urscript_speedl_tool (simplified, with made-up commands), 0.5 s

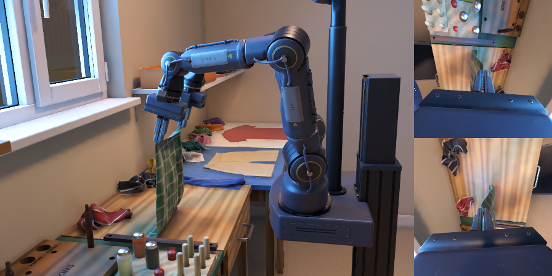R -95 266 1370, -29 95 7, 92 30 -24, 3. L -151 267 1157, -29 95 8, -92 -30 24, 2. Base. Camera 1353, -1 23 97, 100 4 0

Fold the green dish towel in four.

right: speedl(in_tool([0.000, 0.101, 0.017, -0.16, 0.01, 0.00]), a=5)
right: rq_move(242)
left: speedl(in_tool([0.000, -0.101, 0.017, 0.15, 0.01, 0.00]), a=5)
left: rq_move(243)
set_base([0.000, 0.000, 0.000])
